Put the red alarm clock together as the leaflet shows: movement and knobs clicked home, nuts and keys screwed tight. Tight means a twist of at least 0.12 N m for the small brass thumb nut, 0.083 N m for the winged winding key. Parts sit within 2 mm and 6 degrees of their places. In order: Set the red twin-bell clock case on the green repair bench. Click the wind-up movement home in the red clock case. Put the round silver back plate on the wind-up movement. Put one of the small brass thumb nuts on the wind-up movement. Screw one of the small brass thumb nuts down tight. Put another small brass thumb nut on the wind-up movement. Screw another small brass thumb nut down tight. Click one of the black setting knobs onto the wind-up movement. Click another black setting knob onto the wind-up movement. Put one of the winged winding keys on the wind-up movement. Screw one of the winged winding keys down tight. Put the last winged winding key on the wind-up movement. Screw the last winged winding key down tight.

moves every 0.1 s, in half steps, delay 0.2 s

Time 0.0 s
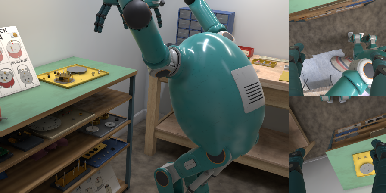C521 R513567678500600499430500429126t500425646i512574647m488574647e568532723 L473556593499600501570500571126t500575645i512426647m488426647e499535533

hold
B500500502
B501501506
B502501512
B504502519
B505503525
B505504531
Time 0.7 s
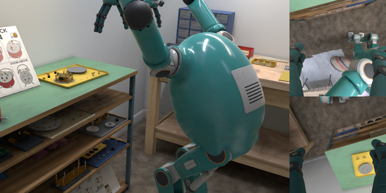C521 R511567676500600499432500427126t500425646i512574647m488574647e563532723 L473556591499600501568500573126t500575645i512426647m488426647e501535530

B506504537
B507505543
B508506548
B509507553
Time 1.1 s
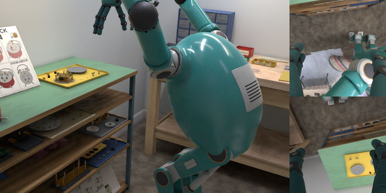C521 R501567668500600499441500419126t500425646i512574647m488574647e548532720 L473556579499600501559500581126t500575645i512426647m488426647e507535523

B510507558
B511507563
B511508568
B512509571
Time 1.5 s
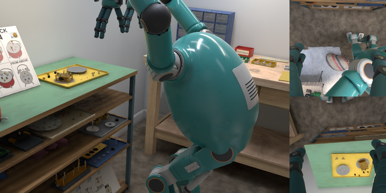C521 R487567654501600500456500410126t500425646i512574647m488574647e525532714 L476556561499600500544500590126t500575645i512426647m488426647e519535512

B512509573
B513509577
B513510580
B514510582
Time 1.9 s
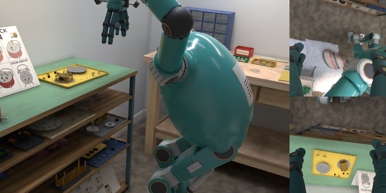C521 R474567632501600500476500403126t500425646i512574647m488574647e498532699 L484556540499600500524500597126t500575645i512426647m488426647e537535501

B514510583
B514510584
B514511586
B514511586
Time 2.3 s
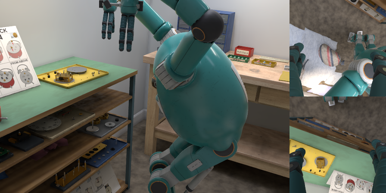C521 R466567610501600500498500400126t500425646i512574647m488574647e472532677 L496556521499600500502500600126t500575645i512426647m488426647e559535494

B514511586
B514510585
B514510584
B514510582
